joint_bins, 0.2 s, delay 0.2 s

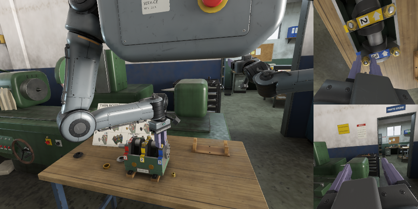R joints 20 54 -64 125 55 -19 23, 535 -206 1333, 97 16 19, 14 -98 10, 80. L joints -16 16 -36 115 40 -94 59, 272 149 975, 0 1 -100, 87 -50 -1, 25. Torso joints 677. Base. Camera -401 -48 1370, 92 28 -28, 28 -96 -5

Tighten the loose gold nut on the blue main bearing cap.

128 128 128 128 128 128 128 217 128 127 129 128 130 126 133 68 128 128 128 128
